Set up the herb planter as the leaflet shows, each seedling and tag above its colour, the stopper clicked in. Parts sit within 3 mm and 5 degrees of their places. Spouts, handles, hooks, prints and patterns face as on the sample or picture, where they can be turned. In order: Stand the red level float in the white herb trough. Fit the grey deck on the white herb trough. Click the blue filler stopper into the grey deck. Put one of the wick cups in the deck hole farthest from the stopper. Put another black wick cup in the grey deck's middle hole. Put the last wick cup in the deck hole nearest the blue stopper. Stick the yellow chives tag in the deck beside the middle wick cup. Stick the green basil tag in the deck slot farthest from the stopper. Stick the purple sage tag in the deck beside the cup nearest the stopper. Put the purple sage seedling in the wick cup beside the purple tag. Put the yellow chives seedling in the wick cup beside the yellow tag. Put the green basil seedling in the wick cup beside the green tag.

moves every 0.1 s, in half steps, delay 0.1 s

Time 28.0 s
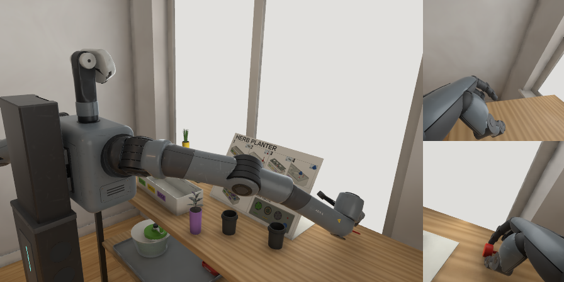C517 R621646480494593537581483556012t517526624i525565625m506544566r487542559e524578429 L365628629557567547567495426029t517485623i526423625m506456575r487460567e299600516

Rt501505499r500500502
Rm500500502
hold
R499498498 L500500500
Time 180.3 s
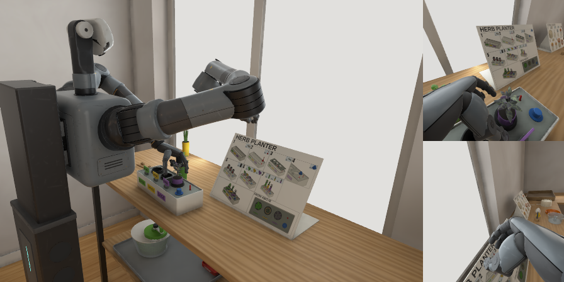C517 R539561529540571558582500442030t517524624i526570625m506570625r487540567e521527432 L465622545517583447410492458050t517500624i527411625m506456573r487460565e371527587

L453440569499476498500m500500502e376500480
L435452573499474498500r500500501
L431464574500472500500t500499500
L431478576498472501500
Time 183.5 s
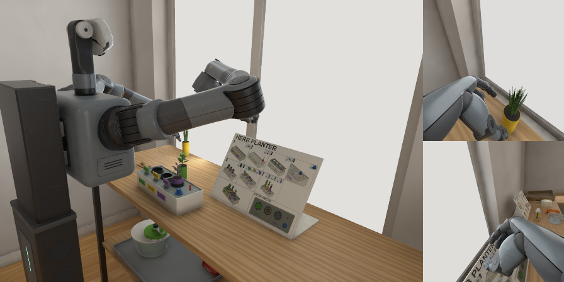C517 R539561529540571558582500442030t517524624i526570625m506570625r487540567e521527432 L456626671556582509527493404043t517494624i527413625m506456575r487460567e377545591

L532528505i500503500
L532528505t500497500i500504500
L528522506t500497500
L519518505503500500500i500504500
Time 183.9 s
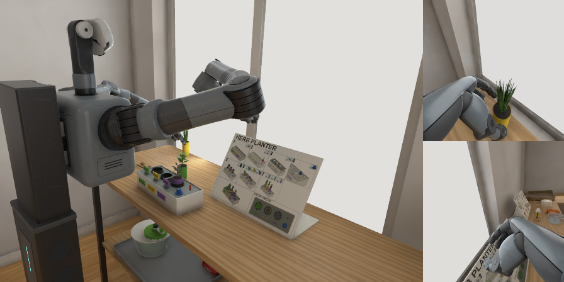C517 R539561529540571558582500442030t517524624i526570625m506570625r487540567e521527432 L462632672556582509527493404037t517491624i527417625m506456575r487460567e384551590

L510508502t500498500i500504500
L503502500t500497500i500504500
Li500505500
Lt500497500i500505500
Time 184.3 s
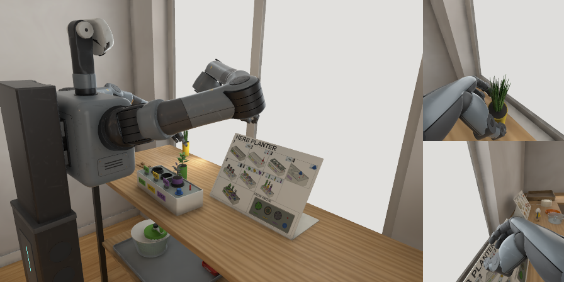C517 R539561529540571558582500442030t517524624i526570625m506570625r487540567e521527432 L464633672556582510527494404032t517488624i526422625m506456575r487460567e386553590

Lt500497500i500506500
Lt500496500i500506500
L500500500t500496500i500506500
Lt500496500
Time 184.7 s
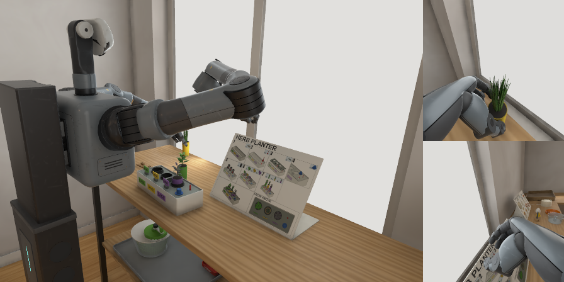C517 R539561529540571558582500442030t517524624i526570625m506570625r487540567e521527432 L464633672556582510527494404026t517485624i526429626m506456575r487460567e386553590

Li500505499
Lt500493499i499508498m500500498r500500498
L500498500t501489499i499511497m500500497r500500497
L500482497t501489498m500500497
L499462493500502500500t501487498i499512497m500500497r500500497
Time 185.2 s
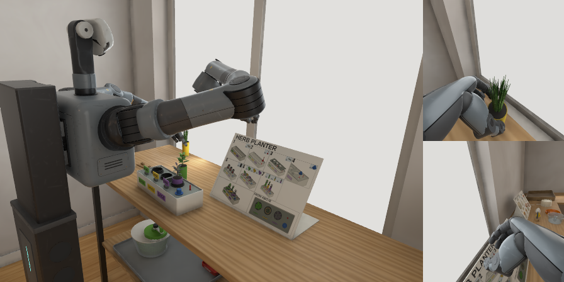C517 R539561529540571558582500442030t517524624i526570625m506570625r487540567e521527432 L464633672556582510527494404025t516484624i526430625m506456572r487460564e386552590

L498438478500508500500m500500497r500500497
L496422460500514500500t502488498m500500497r500500497
L495414443500520500500e441426496
L492416429500524500500t503489499m500500497r500500497
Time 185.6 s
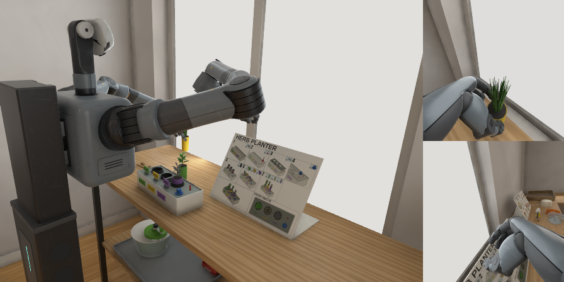C517 R539561529540571558582500442030t517524624i526570625m506570625r487540567e521527432 L463620666557582507520494402024t515484623i526430625m506456569r487460561e376539590

L492422419499526498500
L492428414498526501500
L493434408498528501500m500500497r500499498
L493440403500530500500
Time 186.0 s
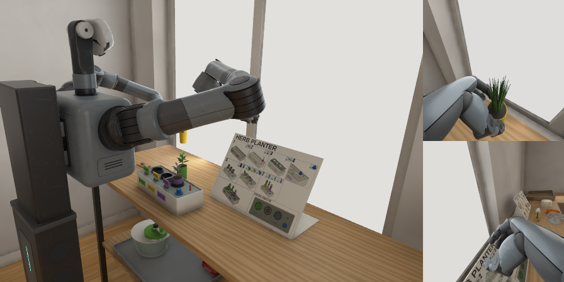C517 R539561529540571558582500442030t517524624i526570625m506570625r487540567e521527432 L462603649557582496502494400024t516484624i526430625m506456566r487460558e361528587

L492448398500530500500
L494454397499532498500m500499499r500498499
L493460395497532500500
L491464394500532500500
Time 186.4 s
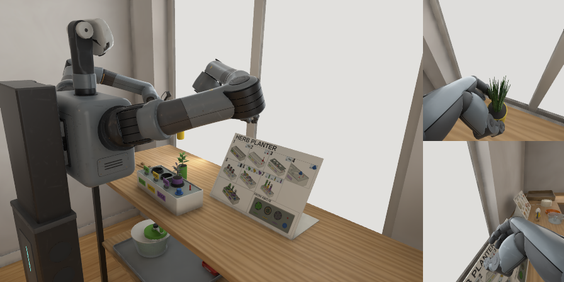C517 R539561529540571558582500442030t517524624i526570625m506570625r487540567e521527432 L460593627555582484480494402025t516484624i526430625m506455563r486458556e348526582

L492472391500532500500
L493478390500532500500
L495484389500534500500e467496481
L494490387498534501500
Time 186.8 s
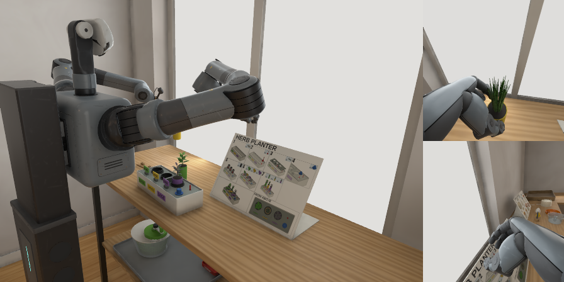C517 R539561529540571558582500442030t517524624i526570625m506570625r487540567e521527432 L458588604550582473459495409025t516484624i526430625m506455563r486457556e339525577

L492498388498534501500
L492508388500532500500
L493520390499532498500t503488498
L493532393499532498500
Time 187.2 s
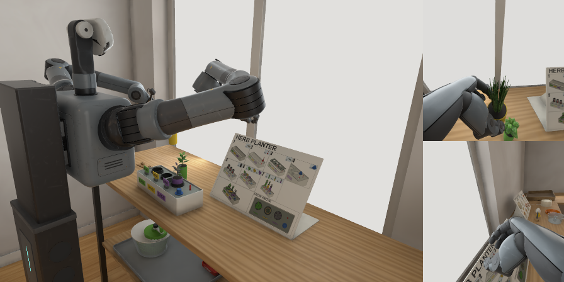C517 R539561529540571558582500442030t517524624i526570625m506570625r487540567e521527432 L456588580542582462438495421025t516484624i526430625m506455563r486457556e335526575

L494548400498532501500
L494560410500530500500
L496568428500524500500e533504522
L497570446500518500500e540504524
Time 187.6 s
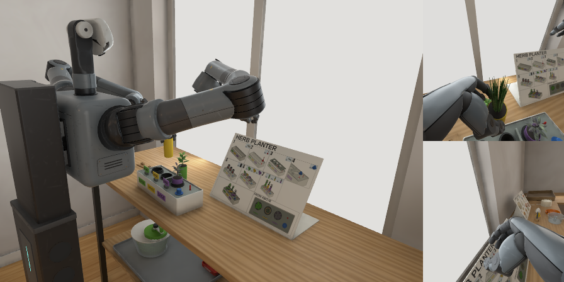C517 R539561529540571558582500442030t517524624i526570625m506570625r487540567e521527432 L454599559533582454423495437025t517484623i526430625m506455563r486457556e339527578

L499558467498512501500e538506521
L499542486
L499522496500502500500
hold
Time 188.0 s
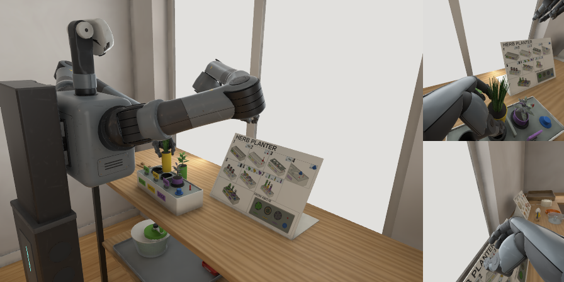C517 R539561529540571558582500442030t517524624i526570625m506570625r487540567e521527432 L454610553529582451418494443025t517484623i526430625m506455563r486457556e345529581

hold
hold
hold
hold
L501512502501500502500
